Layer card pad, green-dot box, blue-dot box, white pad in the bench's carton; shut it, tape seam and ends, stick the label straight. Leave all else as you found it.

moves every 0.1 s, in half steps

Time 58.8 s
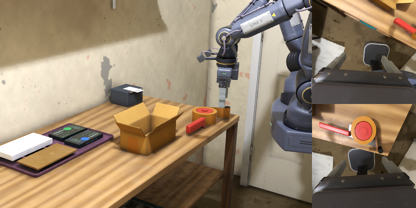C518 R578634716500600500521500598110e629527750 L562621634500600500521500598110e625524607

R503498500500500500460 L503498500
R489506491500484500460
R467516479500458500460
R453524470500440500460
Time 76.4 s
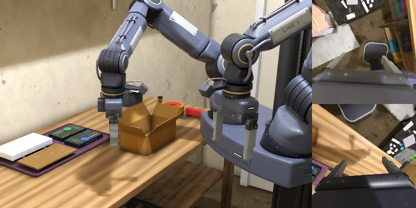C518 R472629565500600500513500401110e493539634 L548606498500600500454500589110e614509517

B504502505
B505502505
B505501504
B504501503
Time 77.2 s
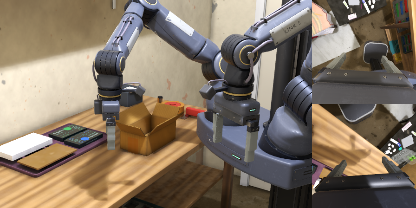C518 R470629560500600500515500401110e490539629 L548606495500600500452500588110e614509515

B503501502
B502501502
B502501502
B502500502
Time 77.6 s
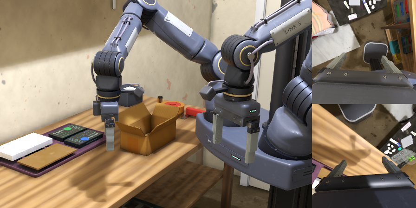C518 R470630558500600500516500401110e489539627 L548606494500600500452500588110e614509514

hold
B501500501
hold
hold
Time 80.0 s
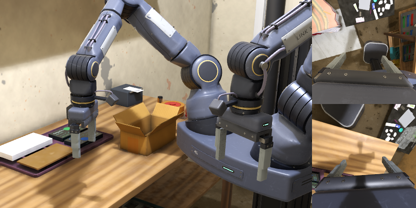C518 R452630550500600500474500404110e477532613 L549606472500600500440500580110e611509502

R461502599500562500500
R463502598500562500500
R464502596500562500500
R463502598500562500500
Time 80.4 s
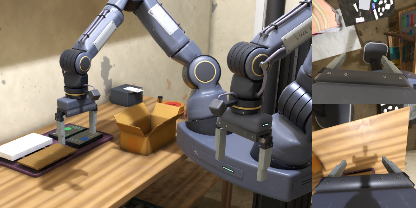C518 R444631571500600500432500427110e482527623 L549606472500600500440500580110e611509502

R463502598500562500500
R463502598501562499500
R463502595500562500500
R463502595501562501500
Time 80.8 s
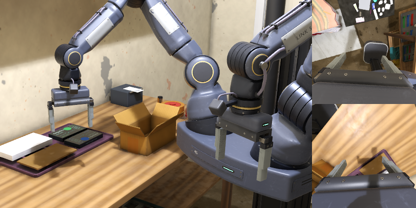C518 R435632592500600499406500466110e486526629 L549606472500600500440500580110e611509501

R463502598501562501500
R464502596500560500500e499510525
R464508596500564500500e493516525
R466518592500564500500
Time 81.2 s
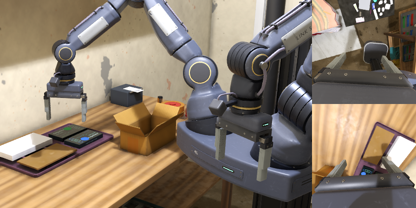C518 R427633614500600500401500514110e486528635 L549606472500600500440500580110e611509501

R467536582500562500500
R474550568500558500500
R487534539501534501500
R498512513501512501500
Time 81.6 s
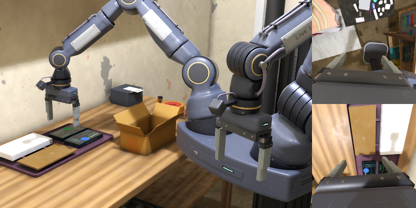C518 R421642628500600499414500552110e481533637 L548606472500600500440500580110e611509501

R501498499
hold
hold
R503498500
hold
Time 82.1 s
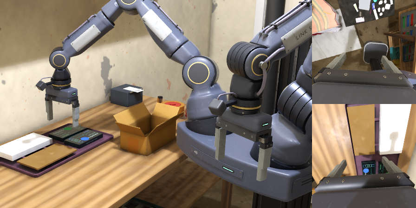C518 R421642628500600500415500552110e481533637 L549606472500600500440500580110e611509502

R504498499
hold
hold
hold
R503532503
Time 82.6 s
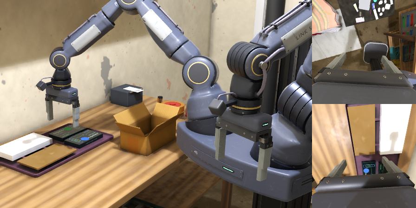C518 R421642628500600500415500552110e481533637 L549606472500600500440500580110e611509501

R500566506
R498576504
R500570503500502500500
R501560501
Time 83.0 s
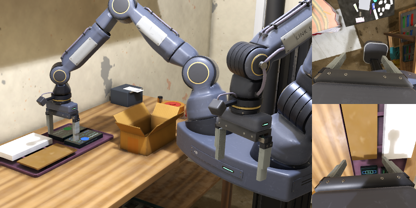C518 R421657629500600500415500553110e474542637 L549606472500600500440500580110e611509501

R501548501
R503538500
R503530500
R503516500
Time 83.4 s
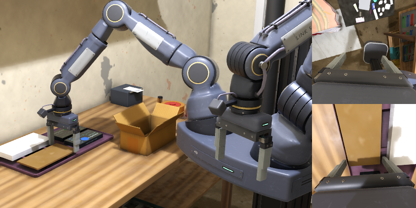C518 R421666629500600500415500553110e470548637 L549606472500600500440500580110e611509502

hold
hold
R501498499500500500484
hold
hold
